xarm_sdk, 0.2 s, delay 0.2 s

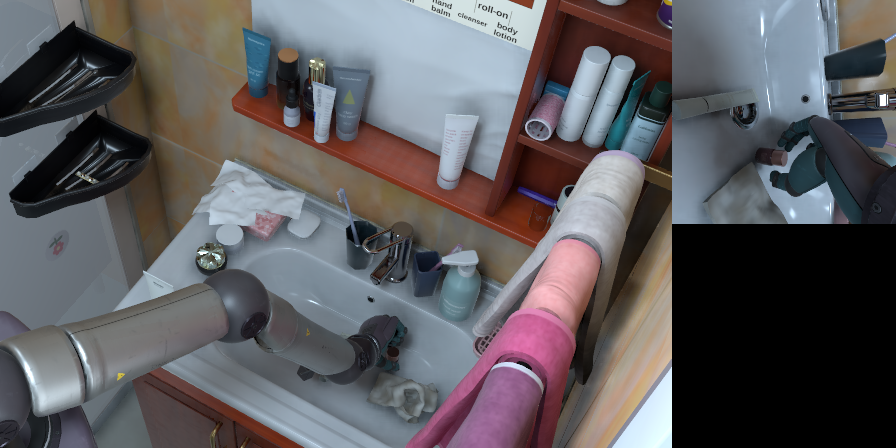R 719 27 45, 48 -32 -82, 56 83 0, 37, tips 14 21 125, 23 73 125, 6 73 126, -10 40 66, -22 39 59. Camera 113 -543 1542, 37 47 -80, 82 -57 4
arm.set_servo_cartesian([719.3, 27.0, 45.2, 180.0, 35.1, 145.9])
arm.set_gripper_position(330)
arm.move_thumb(14.4, 20.8, 124.5)
arm.move_index(23.4, 72.9, 125.2)
arm.move_middle(6.5, 73.3, 125.8)
arm.move_ring(-9.8, 40.2, 65.9)
arm.move_little(-21.6, 38.9, 59.2)

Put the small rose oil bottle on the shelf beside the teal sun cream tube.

arm.set_servo_cartesian([719.4, 27.1, 45.3, 180.0, 35.1, 145.9])
arm.set_gripper_position(205)
arm.move_thumb(14.8, 28.9, 124.6)
arm.move_index(23.4, 67.0, 125.2)
arm.move_middle(6.5, 64.4, 124.8)
arm.move_ring(-9.9, 40.2, 65.4)
arm.move_little(-21.4, 38.8, 59.2)
